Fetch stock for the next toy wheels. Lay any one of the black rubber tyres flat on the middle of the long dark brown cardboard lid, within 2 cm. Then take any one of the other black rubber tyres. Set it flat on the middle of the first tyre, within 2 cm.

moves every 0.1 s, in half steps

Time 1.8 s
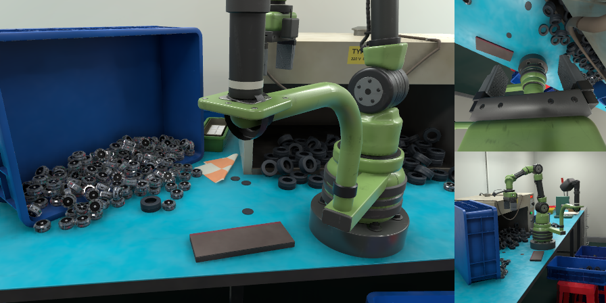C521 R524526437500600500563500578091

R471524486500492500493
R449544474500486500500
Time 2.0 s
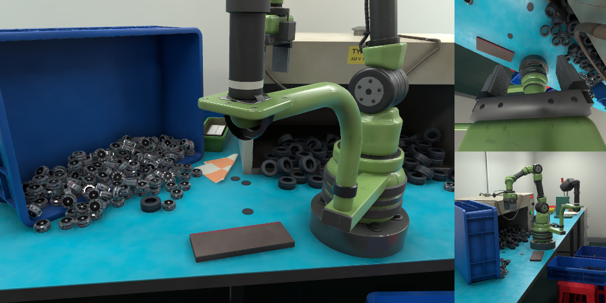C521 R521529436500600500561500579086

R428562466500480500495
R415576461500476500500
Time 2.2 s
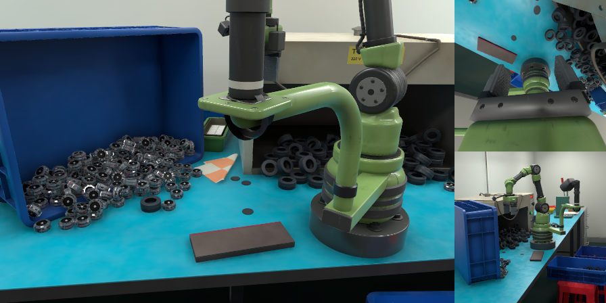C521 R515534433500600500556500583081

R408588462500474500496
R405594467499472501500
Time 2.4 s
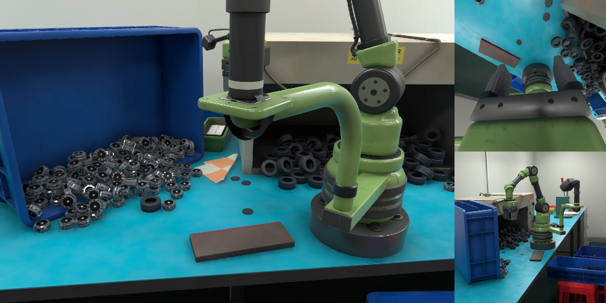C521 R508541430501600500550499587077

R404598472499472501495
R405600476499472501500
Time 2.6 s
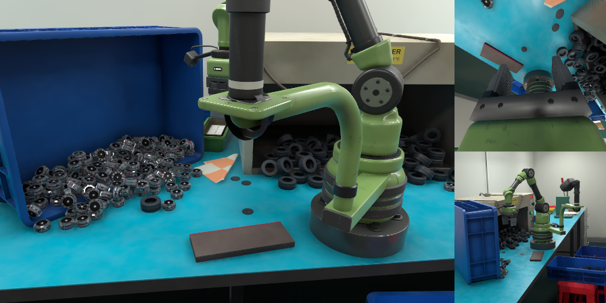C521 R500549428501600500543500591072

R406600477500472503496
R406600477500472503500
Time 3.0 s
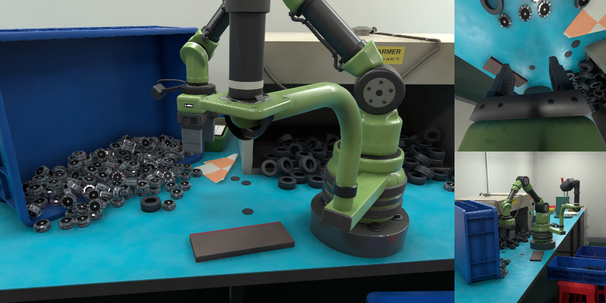C521 R485566424501600500528500596063

R406602475501474501500
R408598473500474503500
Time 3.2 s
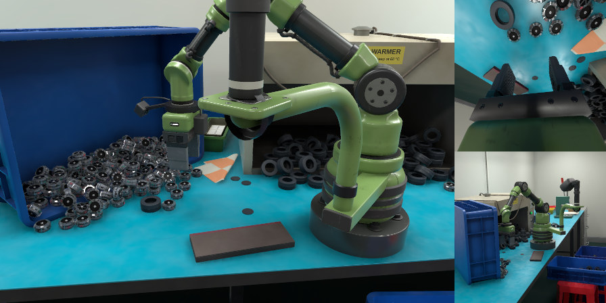C521 R477574422501600501521499598063

R409592472499476501500
R419576474499482501500
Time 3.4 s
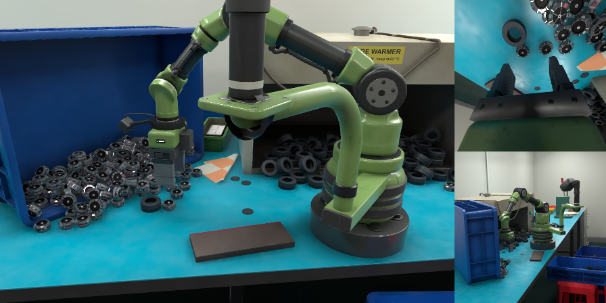C521 R470582420501600500515500599063

R434558479499490501497
R455536487
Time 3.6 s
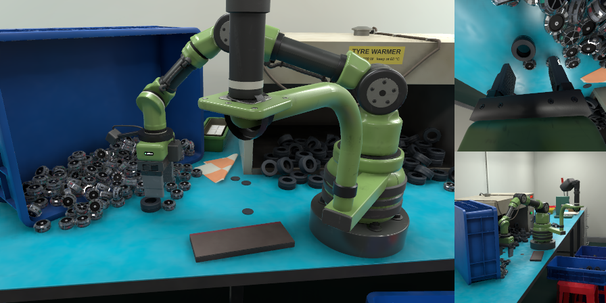C521 R465586418501600500512500599060

hold
hold
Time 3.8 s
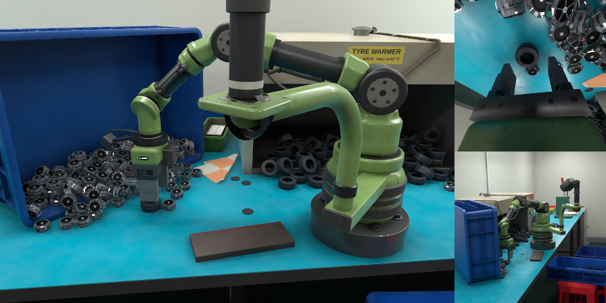C521 R463588417500600500512500599060

R497500500501500501500
hold
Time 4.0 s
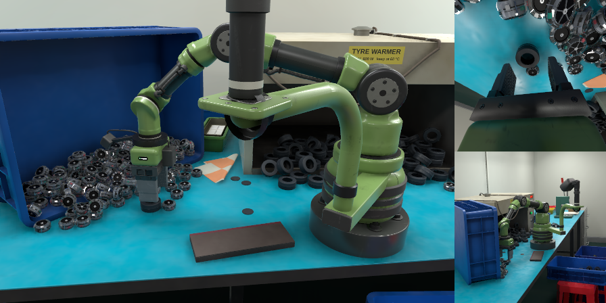C521 R463588417500600500512500599060

hold
hold
hold
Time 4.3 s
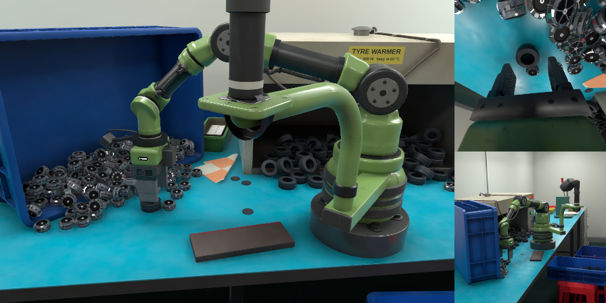C521 R463588417500600500512500599060

R492518500
R486534497
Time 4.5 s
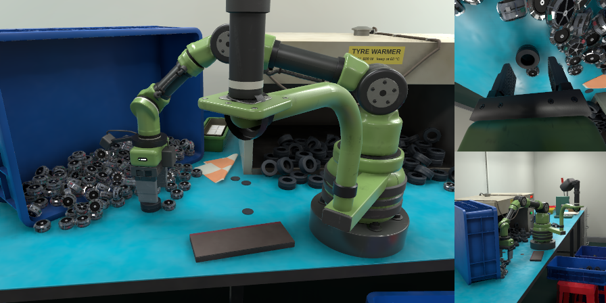C521 R462589417500600500512500599060

R486546497
R492544497
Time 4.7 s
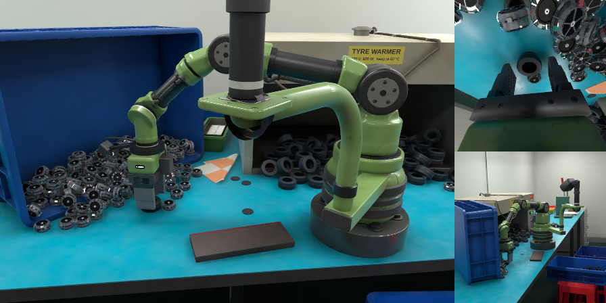C521 R461593417500600500512500599060

R497530500
hold
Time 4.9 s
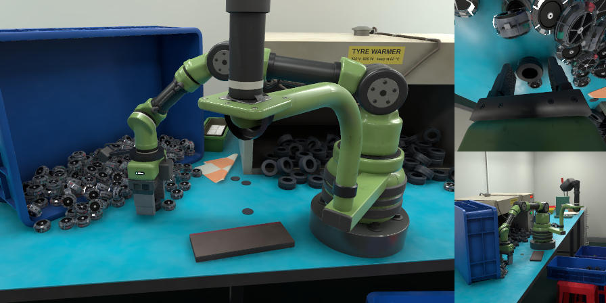C521 R461595417500600500512500599060

hold
R500502500500500500473
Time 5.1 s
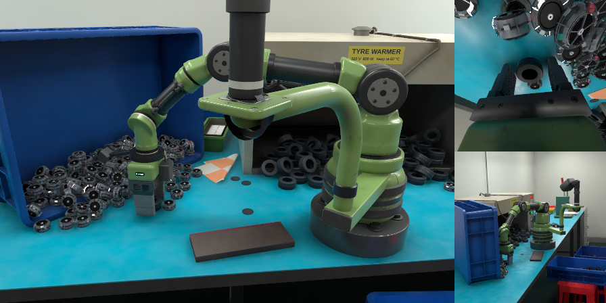C521 R461595417500600500512500599060

hold
hold
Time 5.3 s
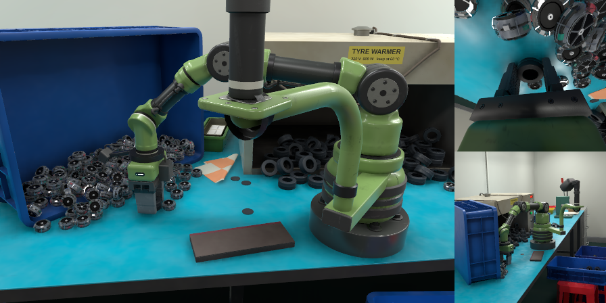C521 R461596417500600500512500599042

hold
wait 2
R500474500
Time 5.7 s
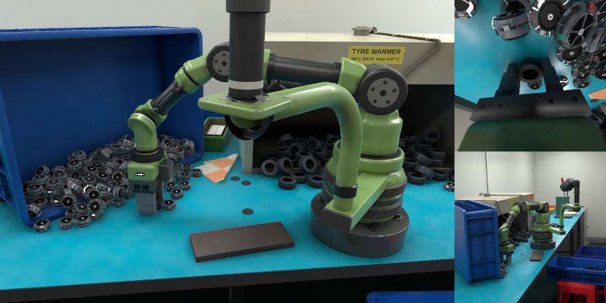C521 R461596417500600500512500599042

R503448497500502500500
R521432484500512500500
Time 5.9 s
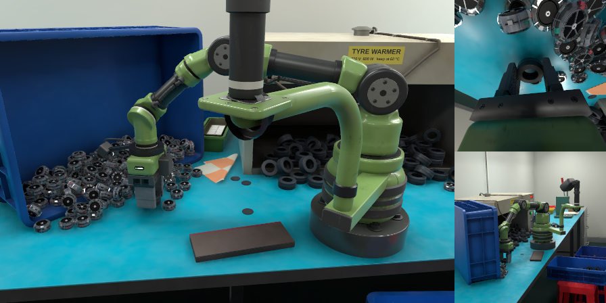C521 R461592417500600500512500599042

R545438467500524500500
R569458451500536500500
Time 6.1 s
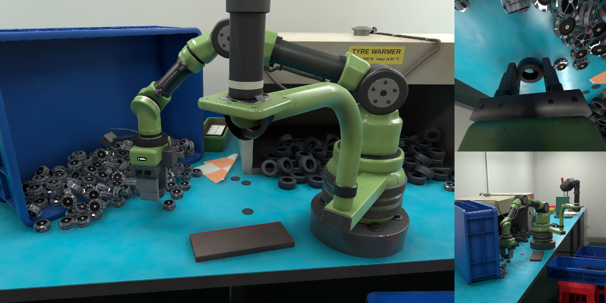C521 R465586414499600500519500598042

R583478440499544499500
R591492436499548499500
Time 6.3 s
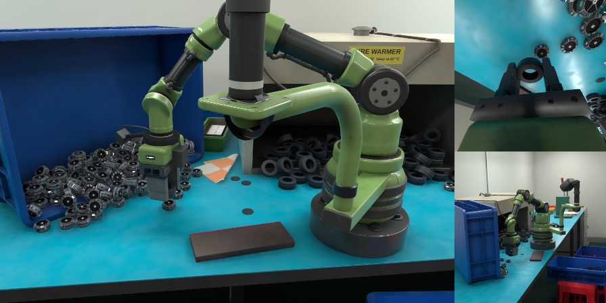C521 R470584410499600500528500596042

R593498436499550499500
R595498438499552499500
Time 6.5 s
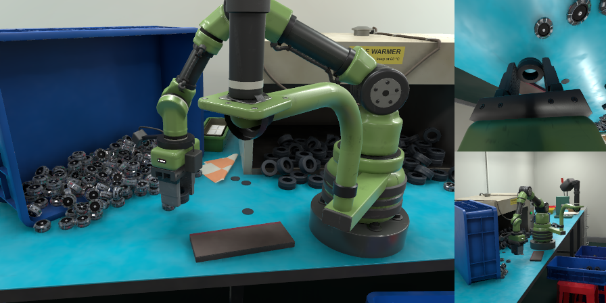C521 R477584405500600500541500591042

R595498438499552499500
R596500439500552500500
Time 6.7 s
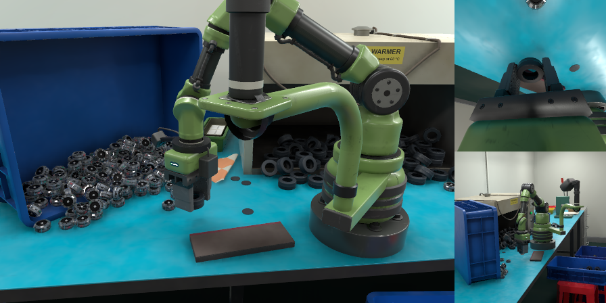C521 R487584399500600500558500582042

R595500441500550500500
R595504443500548500500
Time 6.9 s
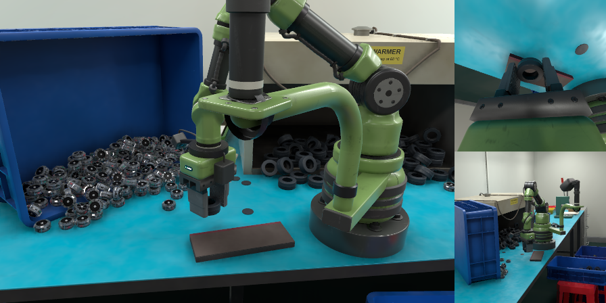C521 R495584394499600501568500573042

R590510445499546499500
R577522454499534499500
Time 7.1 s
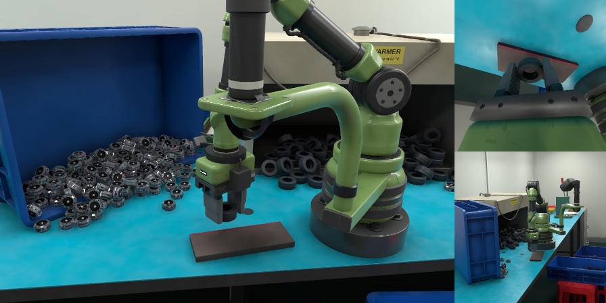C521 R502584389500600500577500564042

R557528464499520499500
R533524480
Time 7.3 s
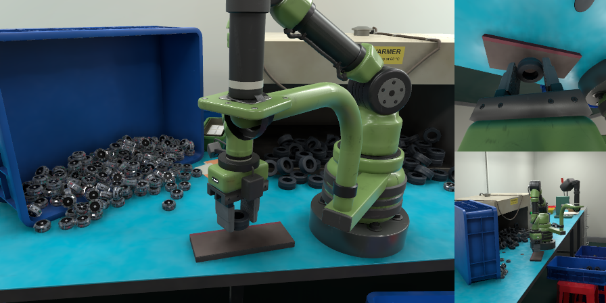C521 R507587386500600500580500559042

R516514491
R504506496500502500500
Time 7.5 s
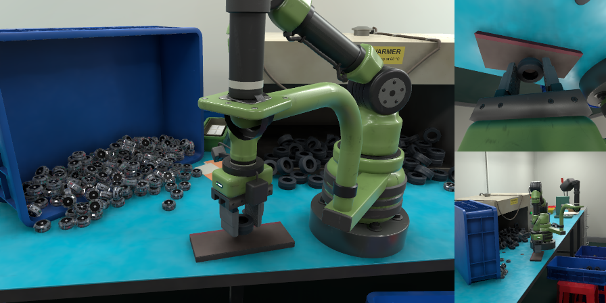C521 R508588386500600500581500559042

R501502499
hold
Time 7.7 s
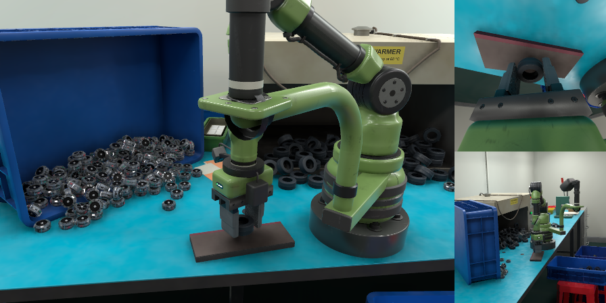C521 R508588386500600500581500558042

hold
R499510501
R499518501
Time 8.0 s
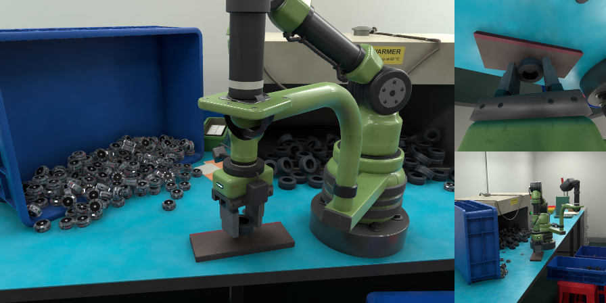C521 R508588386500600500581500558042

R499524501
R500522500
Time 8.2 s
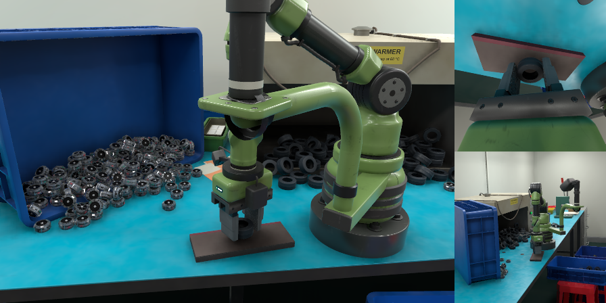C521 R508590386500600500581500558042

R500518500
R500510500500500500516
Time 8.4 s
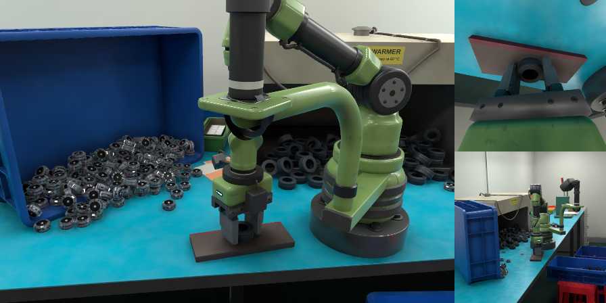C521 R508592386500600500581500558042

hold
R500502500
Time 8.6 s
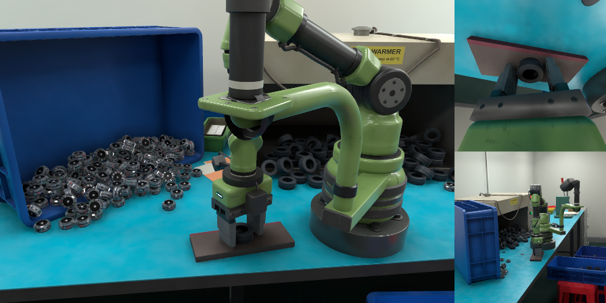C521 R508593386500600500581500558058

hold
hold
hold
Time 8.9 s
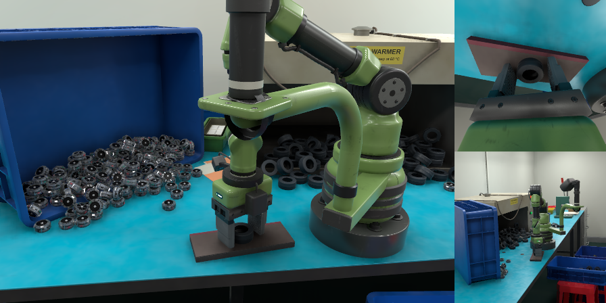C521 R508593386500600500581500558058

R500474500
R500450506500502500500
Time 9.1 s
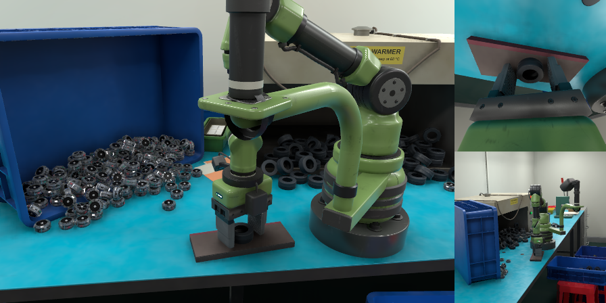C521 R508592386500600500581500558058

R499438528500512500500
R497448557500526500500
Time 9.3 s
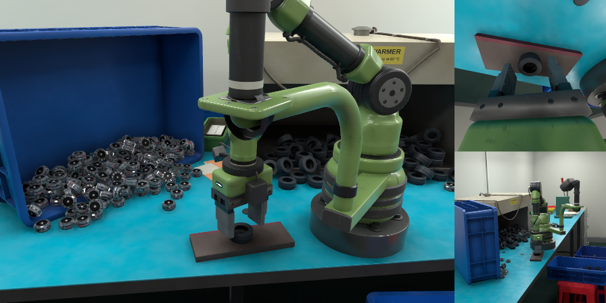C521 R508587387500600500582500557058

R499468582500538500500
R504486596500544500500
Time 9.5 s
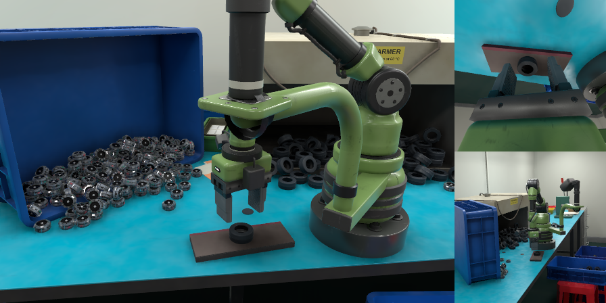C521 R507584391500600500586500551058

R512498602500548500500
R521504606500548500500
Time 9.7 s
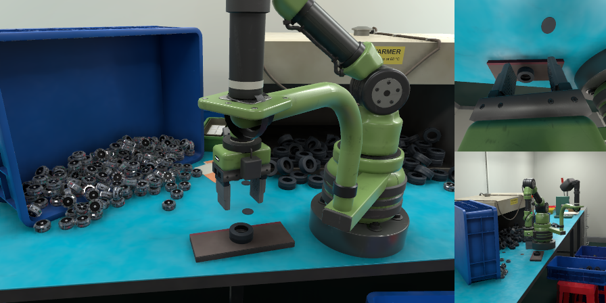C521 R508583401500600500593500537058

R529506603500550500500
R537506599500550500500
